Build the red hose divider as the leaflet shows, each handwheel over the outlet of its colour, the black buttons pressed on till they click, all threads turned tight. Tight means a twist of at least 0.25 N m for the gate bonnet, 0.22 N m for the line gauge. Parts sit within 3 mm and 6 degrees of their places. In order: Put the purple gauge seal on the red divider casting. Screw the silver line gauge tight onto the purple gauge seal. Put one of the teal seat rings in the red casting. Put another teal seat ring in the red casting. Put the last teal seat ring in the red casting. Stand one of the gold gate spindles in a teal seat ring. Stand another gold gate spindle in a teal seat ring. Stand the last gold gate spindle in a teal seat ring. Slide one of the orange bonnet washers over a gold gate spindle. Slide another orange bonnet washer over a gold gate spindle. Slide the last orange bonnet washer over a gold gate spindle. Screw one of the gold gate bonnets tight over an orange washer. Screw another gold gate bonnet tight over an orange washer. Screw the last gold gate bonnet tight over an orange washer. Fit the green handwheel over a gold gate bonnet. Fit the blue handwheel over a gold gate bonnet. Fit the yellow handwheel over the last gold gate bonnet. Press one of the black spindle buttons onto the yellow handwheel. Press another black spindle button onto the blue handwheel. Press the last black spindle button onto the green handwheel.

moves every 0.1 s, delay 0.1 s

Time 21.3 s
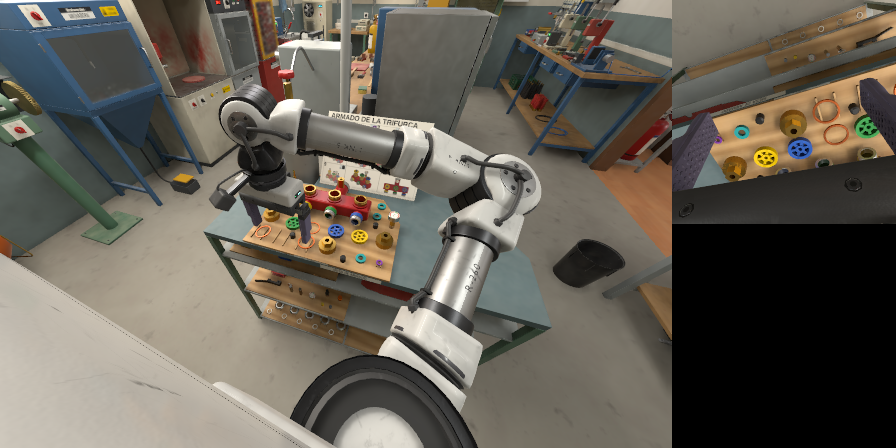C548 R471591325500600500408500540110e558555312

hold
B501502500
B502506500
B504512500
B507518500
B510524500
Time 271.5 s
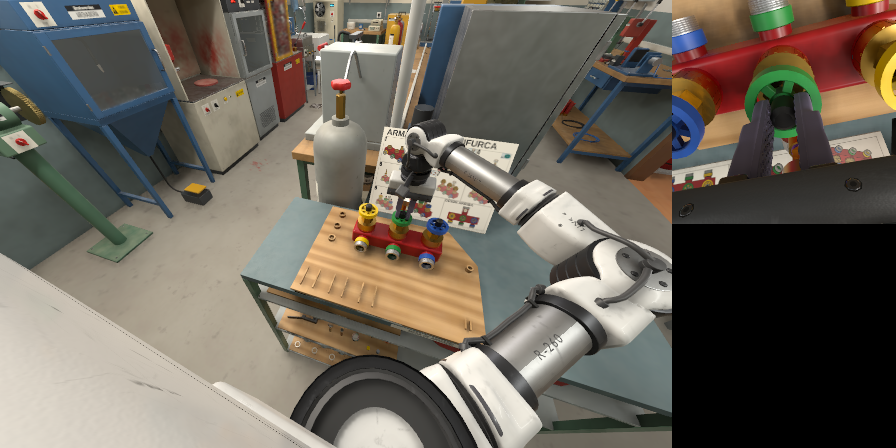C548 R548615363500600500405500532017e587566281

hold
hold
R500502499
R500503499500500500511
R500503500
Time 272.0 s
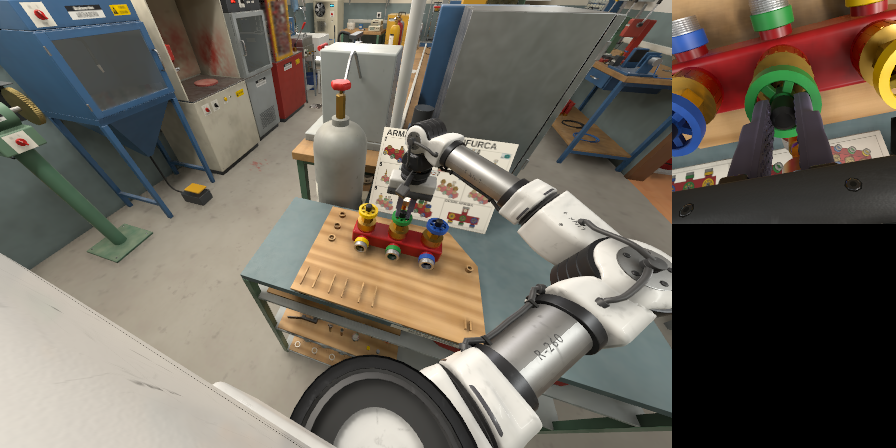C548 R548616363500600500405500532017e587567281

hold
hold
hold
hold
hold
hold
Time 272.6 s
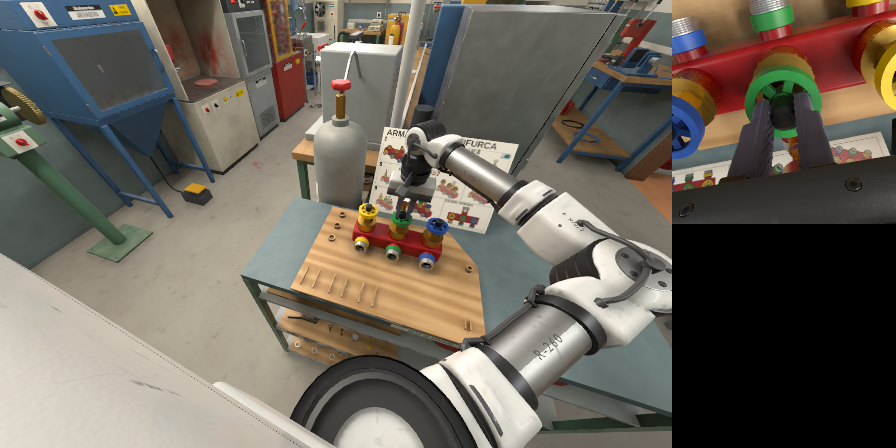C548 R548616363500600500405500532027e587567281

R500499500
R500493500
R500485499500500500540
R499473496500500500540
R497464491500500500538
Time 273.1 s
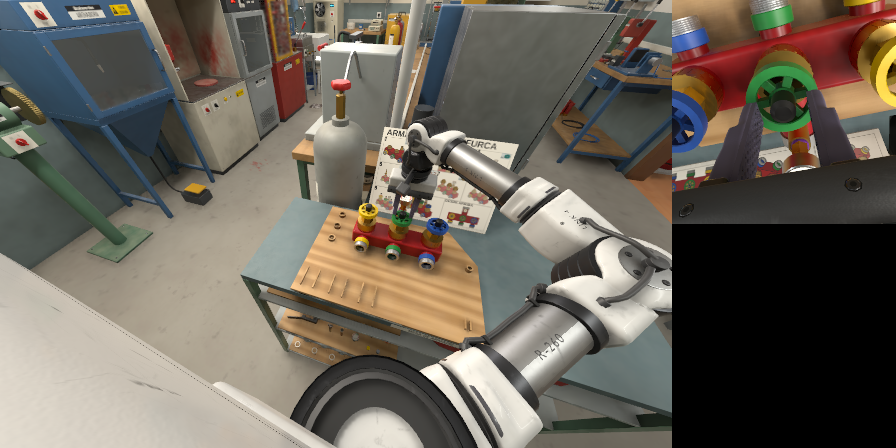C548 R548612362500600500405500532049e587564281

R493464479e502484488
R489470466e506488480
R486474459
R485475457
R486477458
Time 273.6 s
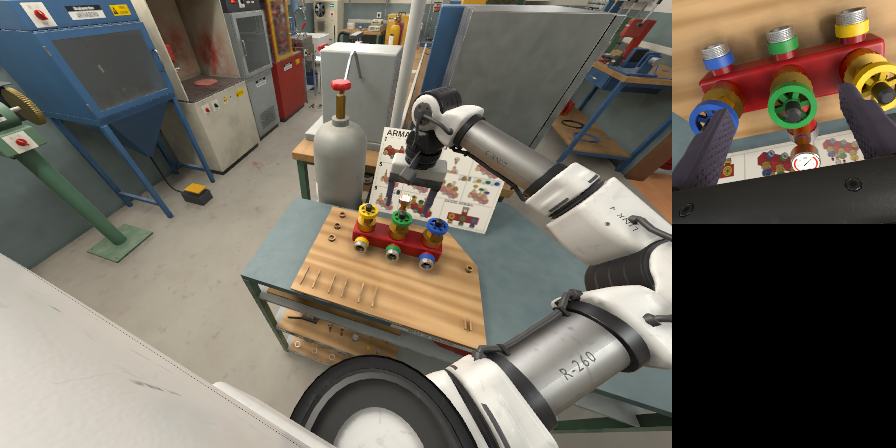C548 R543595348500600501405500532080e589557270

R487479461
R490485471
R494490481
R497496491
hold
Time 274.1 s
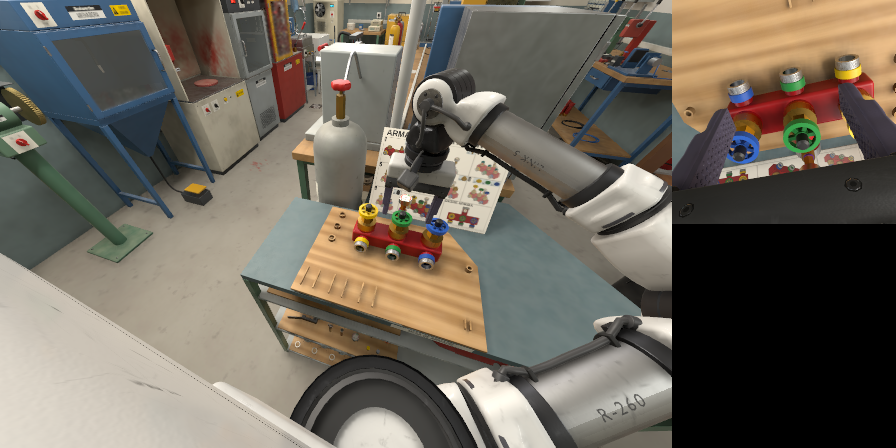C548 R538587332500600501405500532080e591553262

hold
hold
R500500500
hold
hold
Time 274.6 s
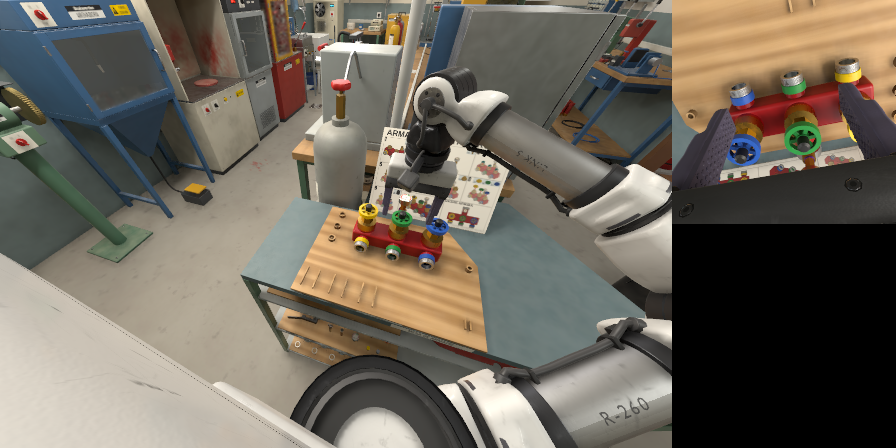C548 R538587332500600500405500532080e591553262

hold
hold
hold
hold
hold
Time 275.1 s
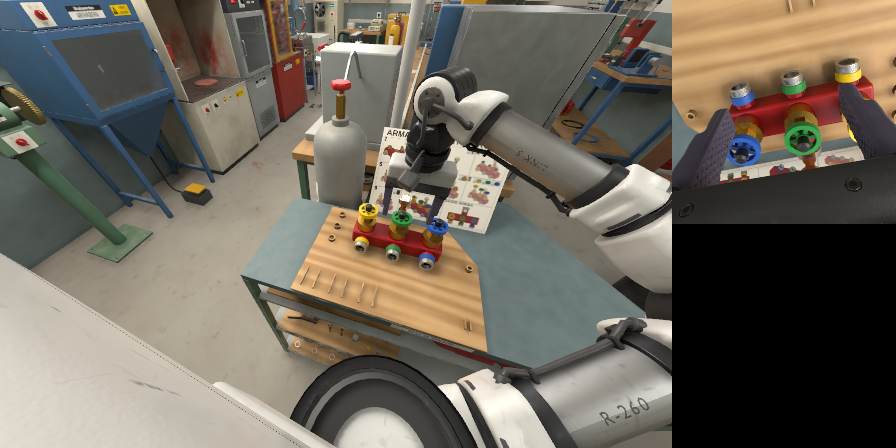C548 R538587332500600500405500532080e591553262

done
